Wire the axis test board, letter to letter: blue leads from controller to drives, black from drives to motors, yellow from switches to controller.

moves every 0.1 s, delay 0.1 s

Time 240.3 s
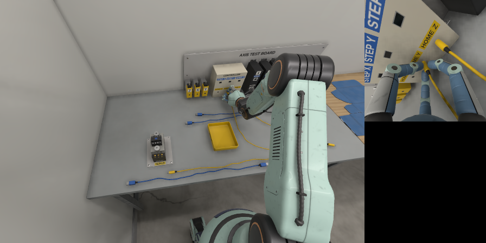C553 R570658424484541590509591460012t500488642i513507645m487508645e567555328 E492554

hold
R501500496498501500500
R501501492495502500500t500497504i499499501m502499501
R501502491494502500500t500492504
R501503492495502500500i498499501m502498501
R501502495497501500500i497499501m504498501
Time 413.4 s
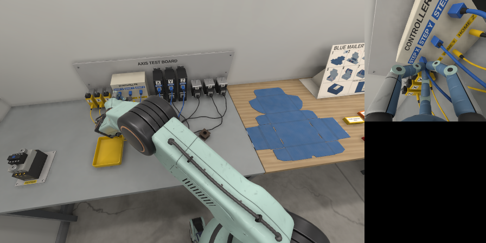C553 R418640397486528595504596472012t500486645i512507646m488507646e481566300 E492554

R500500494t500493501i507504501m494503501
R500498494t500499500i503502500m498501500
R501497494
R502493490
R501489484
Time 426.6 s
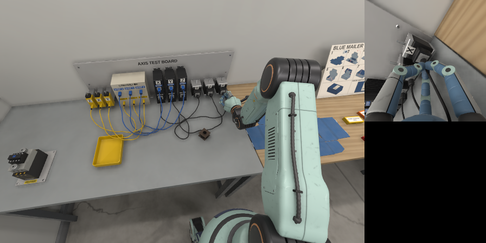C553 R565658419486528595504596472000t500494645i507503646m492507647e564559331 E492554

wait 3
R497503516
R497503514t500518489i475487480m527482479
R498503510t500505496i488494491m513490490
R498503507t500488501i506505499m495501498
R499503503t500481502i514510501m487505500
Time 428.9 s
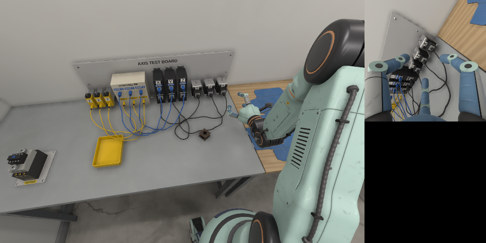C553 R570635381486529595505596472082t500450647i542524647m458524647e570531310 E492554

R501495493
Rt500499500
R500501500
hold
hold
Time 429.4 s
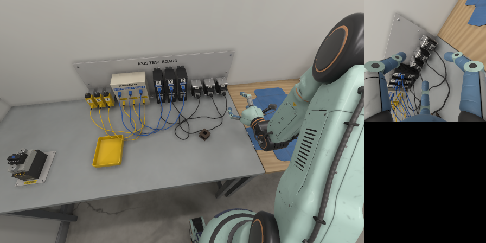C553 R571633379486528595504596472088t500448647i545526647m455526647e570530308 E492554

hold
hold
hold
hold
hold
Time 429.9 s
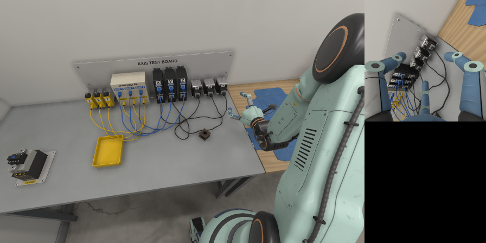C553 R571633379486528595504596472088t500448647i545526647m455526647e570530308 E492554

hold
hold
hold
hold
hold
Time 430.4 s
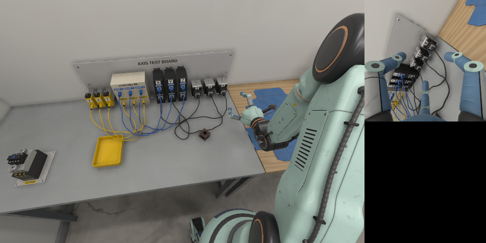C553 R571633379486528595504596472088t500448647i545526647m455526647e570530308 E492554

done
